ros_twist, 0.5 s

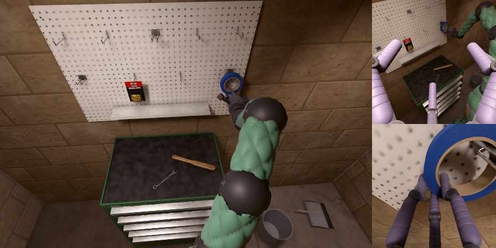R 386 -839 1368, 70 -71 -9, 6 -6 100, 24. L 321 80 1719, 18 -98 -7, -92 -19 34, 102. Camera 25 -64 1986, 45 -53 -72, -76 -65 0

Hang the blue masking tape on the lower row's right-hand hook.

right_twist: {linear: {x: 0.001, y: 0.000, z: -0.001}, angular: {x: 0.00, y: 0.00, z: 0.00}}
right_gripper: {position: 0.050}
left_twist: {linear: {x: 0.000, y: 0.000, z: 0.000}, angular: {x: 0.00, y: 0.00, z: 0.00}}
left_gripper: {position: 0.102}
